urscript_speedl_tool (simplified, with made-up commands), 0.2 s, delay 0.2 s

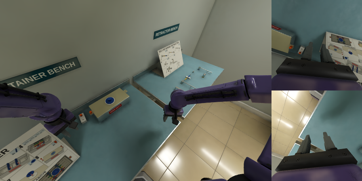R 210 586 315, 0 100 0, -100 0 4, 44. L -317 496 204, 0 100 0, -53 0 -85, 29. Base. Camera 1539, 0 72 70, 100 0 0

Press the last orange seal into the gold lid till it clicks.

right: speedl(in_tool([0.000, 0.001, 0.002, 0.00, 0.00, 0.00]), a=5)
right: rq_move(135)
left: speedl(in_tool([-0.001, 0.003, 0.000, 0.00, 0.00, 0.00]), a=5)
left: rq_move(175)
set_base([0.044, 0.002, 0.59])
